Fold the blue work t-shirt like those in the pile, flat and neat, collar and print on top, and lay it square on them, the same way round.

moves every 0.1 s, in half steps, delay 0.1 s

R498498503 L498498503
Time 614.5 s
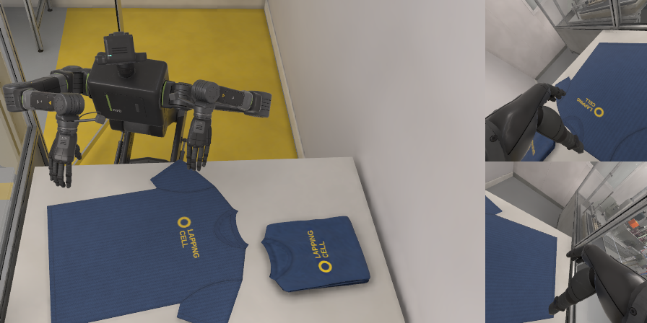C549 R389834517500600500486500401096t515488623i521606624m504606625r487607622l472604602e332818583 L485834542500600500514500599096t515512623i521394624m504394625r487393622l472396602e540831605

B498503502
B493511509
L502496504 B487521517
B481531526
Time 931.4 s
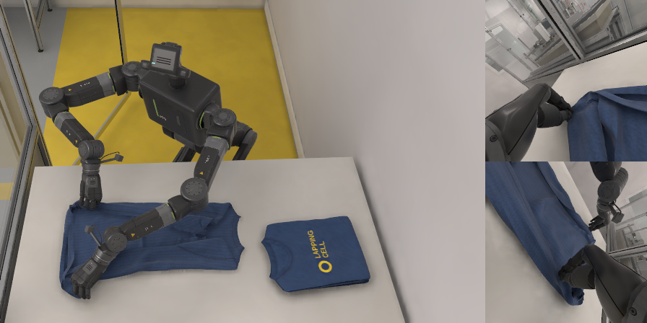C549 R391908536476597492531500405000t515545625i522550626m508549626r488547622l472549609e345861623 L396910450480595476560531574000t516452624i522447627m506453625r487453622l473451609e487864522

R499480509e498484503 L490474500
R499474509501502496500 L487470501
R499470512501502496500 L484466501497502500500
R499468512501502496500t500499500i499500500m496502499r500504500l500503500 L484462501
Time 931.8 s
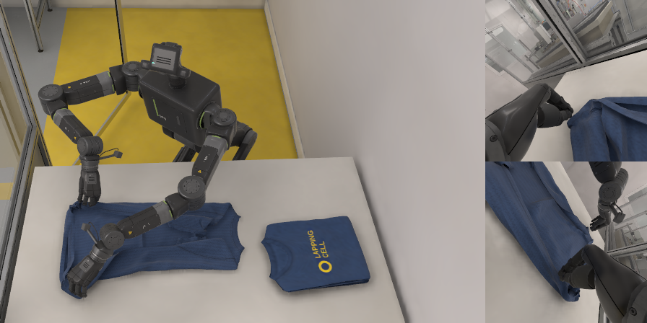C549 R391904537477597493530500405000t515545625i522550626m508549626r488547622l472549609e344859624 L394905449480595476560531574000t516452624i522447627m506453625r487453622l473451609e485862522

R499466509502502497500l500504500 L483460503
R498466506502502497500t500499499 L482460504499502502500t499505501i499503499m498496500r500496500l500496500
R496466505501502496500t500502498i499498499 L484464505
R498466503501502496500t501503498m500499500 L484464505499502502500
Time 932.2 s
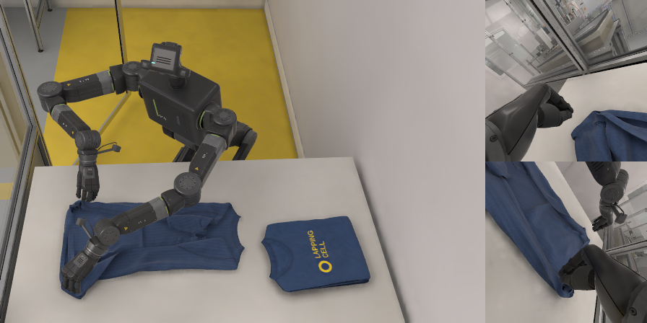C549 R390897539480598494528500404000t514543625i522551626m504551625r488550622l472552609e343856626 L390898449479595475561533573000t515454624i522446627m505452625r487451622l473449609e481859523

R498464503501504496500 L483462510499502502500t500497498i499506498m499499500
R499464502501504496500t501504499i500498499 L483462510
R499466502501502496500m500499499 L483462513497502500500t500500499i500504499m500499501
R500468503501502496500 L485464514
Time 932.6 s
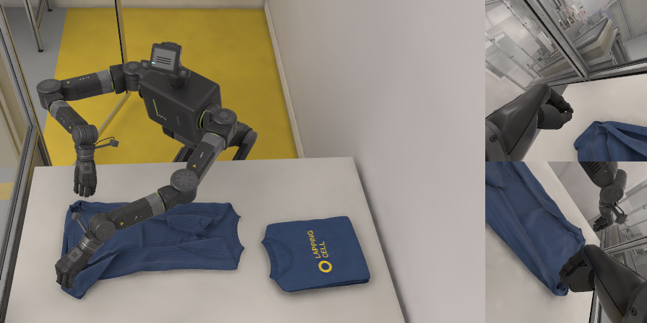C549 R390891539483598495526500404000t514543624i521551626m504550626r488551622l472552609e343853626 L386891450478594475561534572000t515455624i521447626m504451625r487449622l473447609e478856524

R500470503502502497500 L488470513499502502500
R499472502502502497500 L489472512499502502500i499503499
R499476502 L492476511
R500482503 L493480510i500502499
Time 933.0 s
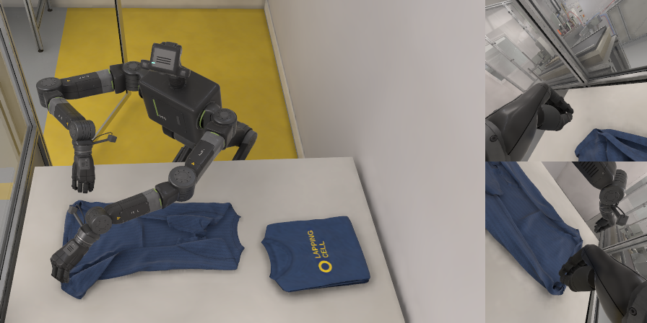C549 R389885539485599496525500403000t514543624i522551626m504550625r488551622l472552609e343851626 L383886452477594474562535570000t515457624i522448626m504451625r487449622l473447609e476854525

R502486501500500497500 L496484509500502500500
R502490501 L497488508t500498499
R502492501 Lt500499499i500499500
Li500499500
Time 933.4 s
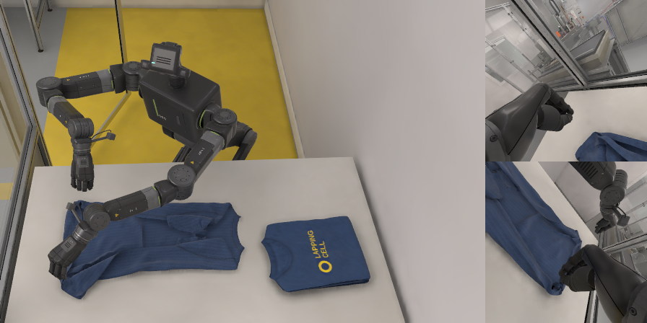C549 R389883539487599496525500403000t514543624i522551626m504550625r488551622l472552609e343850626 L382883454477594474563535570000t514458624i522450626m504451625r487449622l473447609e475852526

Lt500498499
R502498501 Lt500496499i500499500
Li500499500m500500499
hold
Lt501497499
Ri500498500 Lm500501500
hold
Rt501502499
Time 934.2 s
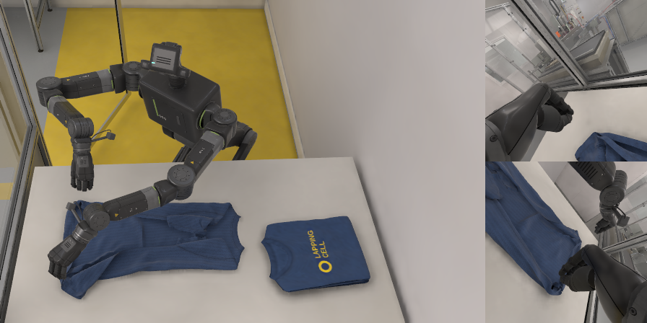C549 R389883539487599496525500403000t514543624i522552626m504550625r488551622l472552609e343850626 L382883454477594474563535570000t514458624i522450625m504450625r487449622l473447609e475852526

Ri500499499 Lt500497499
hold
Rt500502499
Rt501502499
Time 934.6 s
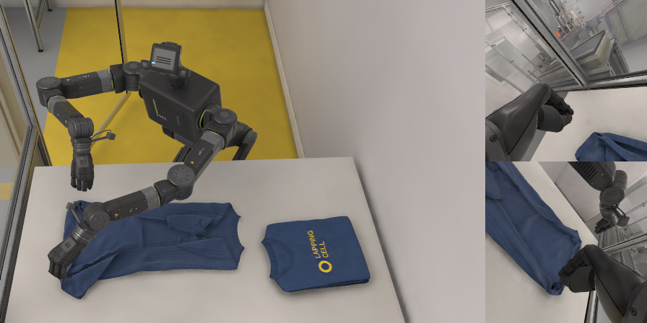C549 R389883539487599496525500403000t513541624i522549625m504550625r488551622l472552609e343850626 L382883454477594474563535570000t513458624i522450625m504450625r487449622l473447609e475852526

Rt501502499i500502500 Li501498500
Rt501503499
Rt501504499i500502500
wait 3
Rt501503498
Ri501502500
hold
Rt501504499 Lt500498498
hold
hold
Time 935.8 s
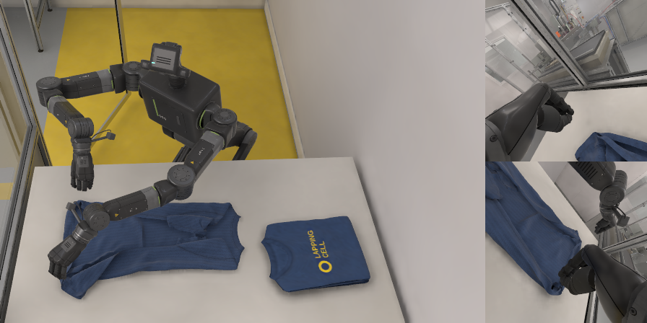C549 R389883539487599496525500403000t513541623i522549625m504549625r488551622l472552609e343850626 L382883454477594474563535570000t514458623i522450625m504450625r487449622l473447609e475852526

R502498501499498502500t500502499i501504500m500502500r500502500l500502500 L505496504t500499500i501496501m500499500r500498500l499498500e499494502
R502498501499494502500t500492500i501512502m500508501r499508500l499506500 L508498503498502499500t500509501i501488502m500489501r500492500l498491501e501494498
R504500501499490502500t500482500i501521502m499521503r499518500l500514500 L512498501500504497500t500519501i501479502m500484501r500480501l499483500
R504500501499486502500t501480500i501522501m500515500r500515500l500516500 L513500499500504497500t500521500i501478501m500484500r500484500l500486500
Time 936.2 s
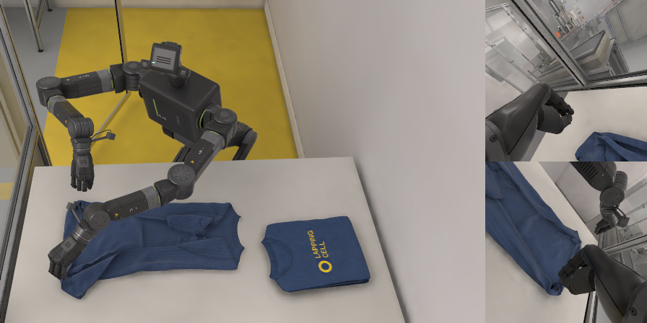C549 R389883539486599496527500404000t513540623i522550626m504552625r488553622l472555609e343850626 L382883454477594474563535569000t513461623i522449626m504447625r487446622l472444610e476851526

R504500501499482502500t501487500i499515499m501512499 L514500501499506494500t501514500i499484499m500488499r500492499
R504502501499478502500i499507498m501505499r500506500l501508500e498502503 L516502502499508494500t501505500i499493498m500492499r500495499l501493499
R506506499499474502500i499502499r500504500 L519504501497508493500i499498499r500496500
R506506499498470503500t500500501 L523506499497508493500i499500499
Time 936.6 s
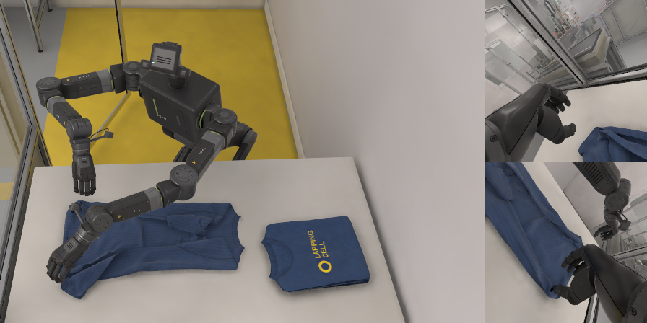C549 R390884539486599493538499408035t514521624i522572626m504570625r487569622l472571610e343851627 L385884453479594474567533567037t514480624i522427627m504430625r487431621l472429609e477852525

R507508500496468502500 L523508499499510492500l500499500
R507510500496466502500i499499500 L522510501499512492500
R504510501498466503500t500501500 L523512499499512492500t500499501
R504512501498466503500t501501500 L523512499499510492500t501499501i500501500
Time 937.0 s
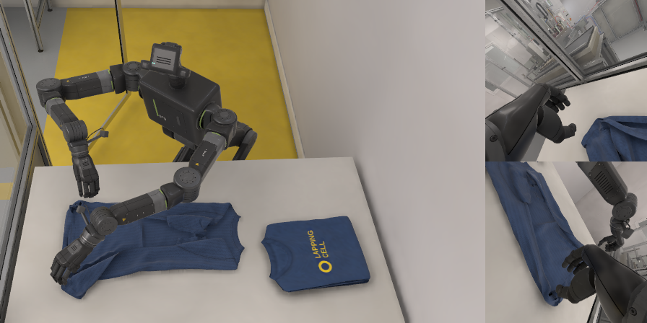C549 R391886538486598488557498418036t514521624i522572626m504571625r487572622l473573610e342853627 L389886453483595474573530561038t514480624i521427626m504428625r487428622l472425609e481853523

R506514502498464503500 L520514500499510492500
R506516502496464502500 L519514501499510492500
R504516501496464502500 L517516500497512490500
R504516501498466503500 L516516502497512490500
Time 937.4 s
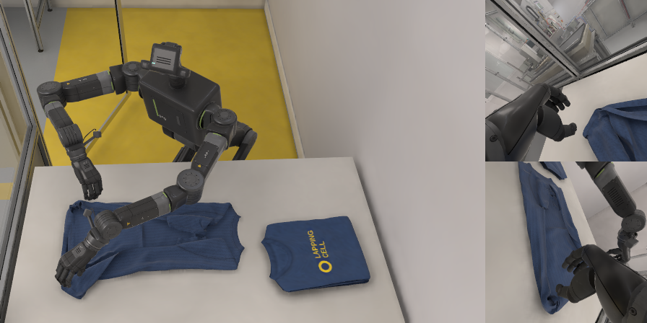C549 R392889538487598483576499435035t515522624i521572626m504571625r487572622l473573610e343857627 L393889452487596474579526556036t515479625i521428626m504428625r487428622l472425609e483854522

R503518502498466503500e506512492 L514518501499510492500
R503518502498464503500 L514518501499510492500
R503520502495464504500 L513518502499512492500
R503520502496466502500 L510520503499512492500
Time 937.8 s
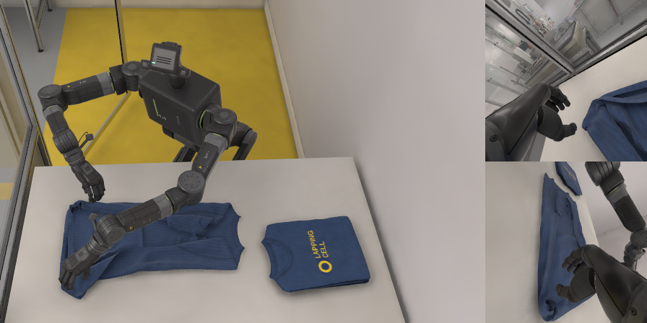C549 R392893538490597479589499455035t515522624i521572626m504571625r487572622l473573610e344860625 L396893452491596474584522549036t515479625i521428626m504428625r487428622l472425609e484855522

R500520503498472503500 L512520501499510492500
R500520503499478502500 L510520503497508493500
R500522503499482502500 L510522503496506495500
R500526503499486502500 L509524501498506496500
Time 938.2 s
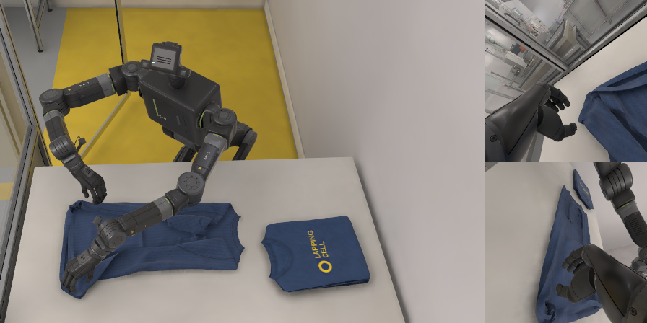C549 R393897538493597475597500474035t515522624i521572626m504571625r487572622l473573610e345864624 L398898451494596473589517542036t515479625i521428626m504428625r487428622l472425609e483857522

R500526503499488502500 L506524502498504496500
R502526504498490499500 L505522504498504496500
R500522503498490499500 L505522504497504498500
R500518503500492500500 L505520504498504499500
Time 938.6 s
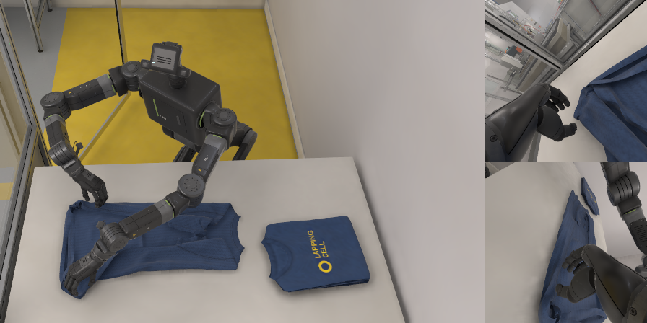C549 R393903538495596474599500483035t515522624i521572626m504571625r487572622l473573610e346867623 L399903451496596472591515539036t515479625i521428626m504428625r487428622l472425609e484860523

R500516503499494502500 L505516504498504499500
R502514504499494502500 L503510502
R500510503 L503508502500502497500
R500506503500496500500 L502506504
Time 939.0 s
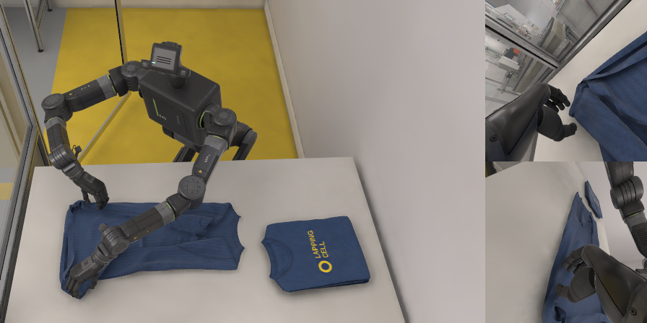C549 R393906538496596473599500488035t515522624i521572626m504571625r487572622l473573610e346870623 L400907451496596471592515537036t515479625i521428626m504428625r487428622l472425609e484862523

R502504501
R502500501
hold
hold
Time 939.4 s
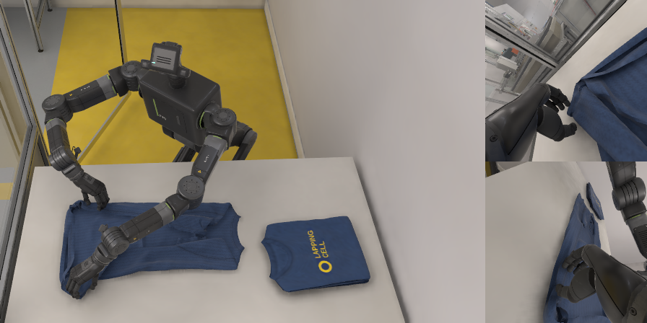C549 R393908538497596473599500490035t515522624i521572626m504571625r487572622l473573610e346870623 L400908451497596471592514536036t515479625i521428626m504428625r487428622l472425609e483863523

L502498501
R500502500 L502500501
R500504500 L500502503
R500506500
R502504501 L503500502
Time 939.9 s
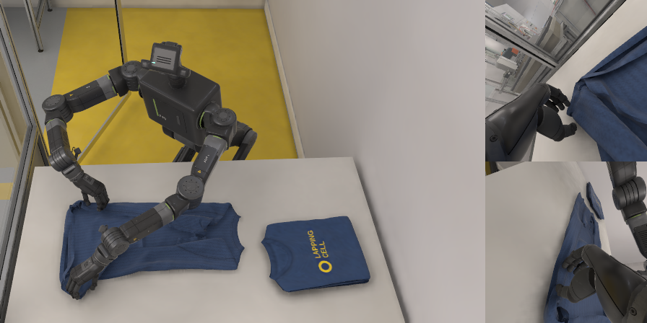C549 R393908538497596473599500489035t515522624i521572626m504571625r487572622l473573610e347871623 L400909451497596471592514536036t515479625i521428626m504428625r487428622l472425609e483863523

R502504501 L503500502
R501504498i500500499 L502502501
R501506498 L502500501
R500504500 L502500501
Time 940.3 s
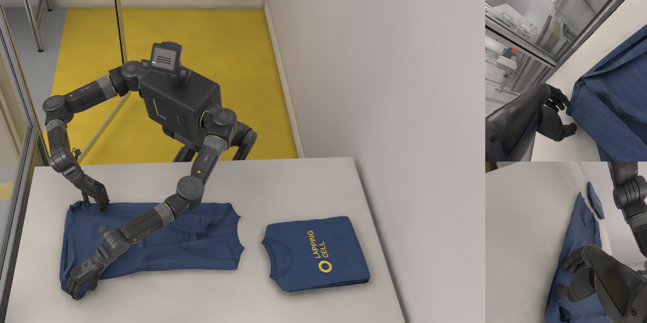C549 R393910537497596473599500489034t515522624i521571625m504571625r487572622l473573610e347871623 L400909451497596471592514536036t515479625i521428626m504428625r487428622l472425609e483863523

R500502503 L502500501
R500502500
Rt500501500i500499501 L500500503
R500502500
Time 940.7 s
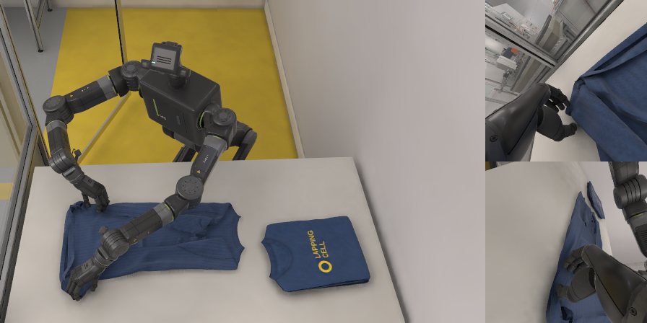C549 R393910537497596473599500489034t515522624i521572625m504571625r487572622l473573610e347872623 L400910451497596471592514536036t515479625i521428626m504428625r487428622l472425609e482863523

L500502503
hold
R500504500 L502500501
L502500501
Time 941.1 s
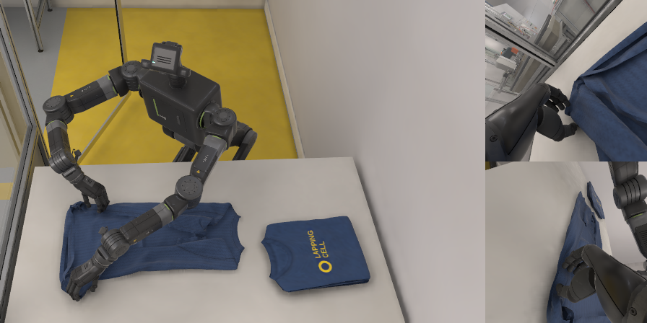C549 R393910537497596472599500490033t515522624i521571626m504571625r487572622l473573610e347872622 L400910451497596471592514536036t515479625i521428626m504428625r487428622l472425609e482864524

hold
Lt500499500
hold
Ri500501500
Rt500503500i500496500m500497500r500497500l500498500 Lt500496500i500503500m500502501r500503500l500503500
Rt500505500i500494500m500495500r500495500l500496500 L500500503t500494500i500506500m500504501r500505500l500506500
R500504503t500505500m500495500r500494500 Lm500505500r500505500
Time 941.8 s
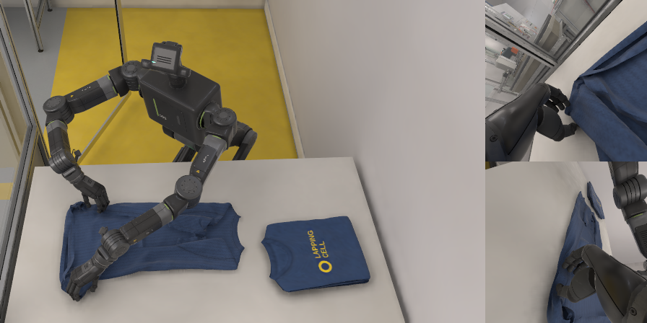C549 R393910537497596472599500490032t515523624i521570626m504570625r487571622l473573610e347872622 L400910450497596471592514536035t515478625i521428626m504428625r487428622l472426609e481864524

Rt500505500i500494500m500495500r500494500l500495500 L498498503t501495500i500506500m500506500r500505500l500505500
Rt500505500i500493500m500495500r500494500l500495500 L498498503t501495500i500506500m500506500r500505500l500505500
Rt500505500i500493500m500495500r500494500l500494500 L495498504t501495500i500506500m500505500r500505500l500505500
Rt500505500i500492499m500495500r500494500l500494500 L496498502t500495500i500506500m500506500r500505500l500505500
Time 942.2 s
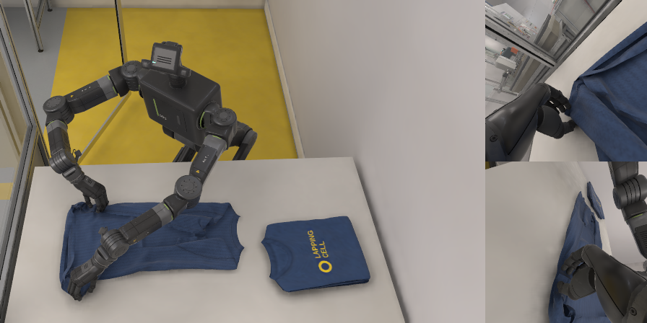C549 R393910537497596472599500490021t515529625i521565626m504564625r487563622l472567610e347872622 L399911451497596471592514536021t515472625i521436626m504435626r487435622l472433609e481864524

Rt500505500i500492499m500495500r500494500l500494500 L496500502t500495500i500506500m500506500r500505500l500505500
Rt500506500i501492499m500495500r500494500l500494500 Lt500495500i500506500m500506500r500505500l500505500
Rt501506500i501493500m500494500r500494500l500494499 L498500503t501495500i500507500m500506500r500505500l500505500
R498506503t501507500i500493500m500494500r500494500l500494499 L498502503t501494500i500507500m500506500r500505500l500505500
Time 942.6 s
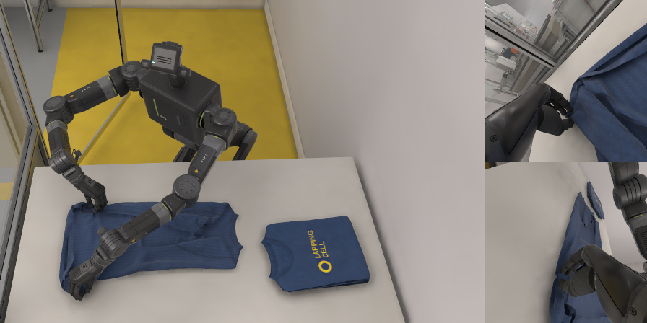C549 R393910537497596472599500490009t514533625i521557626m504558626r487556622l472559610e347872622 L398911451497596471592514536008t514466625i521443626m504442626r487441622l472440609e479864524

R498506503t501507499i500492498m500494499r500494500l500494500 L495502504t501494500i500508499m500506500r500505500l500505500
Rt501508499i500496499m500494499r500495499 Lt501494499m500506499r500505500l500505500
Rt501509499m500494499l501495500 L499504502t501492499m500506499r500505500l500505500
R499504502t501509497i499495498m500498498 Lt502490497i499504498m501503498r500505500l500505500
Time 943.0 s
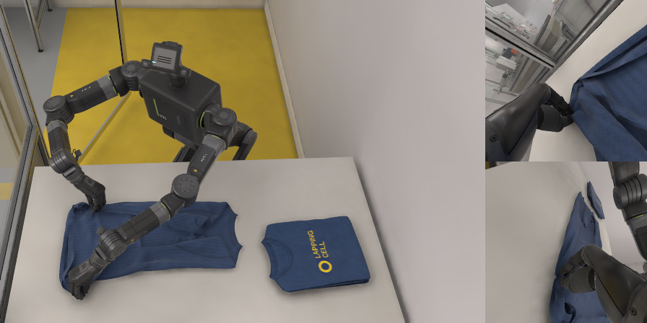C549 R393910537497596472599500489000t514537625i522553626m504552626r487548622l472552609e347872622 L397911451497596471592514536000t514463625i522449626m504449626r487448622l472446609e478864525

Rt503523491i498487495m500494496 Lt503478492i498511496m501506497
Rt505534484i498480492m501490495 Lt505466484i497518492m501510494
R499506502t506537481i498478490m501489495 Lt506463481i497521490m501511494
Rt506537481
